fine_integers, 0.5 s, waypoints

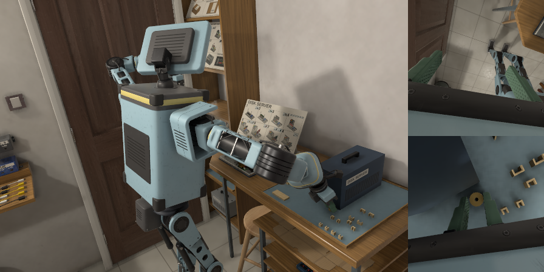R 359 -556 28, 42 -16 -89, -36 -93 0, 26. L 312 410 348, 0 0 -100, 0 -100 0, 110. Base. Camera -553 -1092 791, 52 76 -39, 80 -60 -12
35913,-55609,2842,29256,-5460,7004,2567,31193,41020,34824,-31413,-10,-6,11000,0,0,0

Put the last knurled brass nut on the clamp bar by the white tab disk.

35930,-55636,4257,29261,-5458,6998,0,31185,41022,34821,-31413,-11,-4,11000,-1,3,1
